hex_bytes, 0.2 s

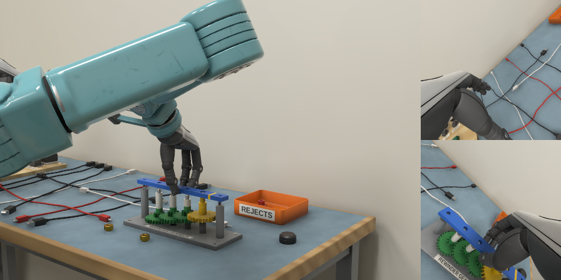R -60 282 1074, 0 100 0, 60 0 80, 18, tips 15 30 124, 24 63 125, 6 62 125. L -449 170 1288, 0 100 0, -62 0 -78, 96, tips 15 12 123, 21 -106 124, 4 -106 125. Base. Camera 375, 0 17 98, 100 1 0

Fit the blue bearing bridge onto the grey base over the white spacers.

7FF800837800800800F91800800800800800800800800800800800800800800800000800800800800800800800800800800800800
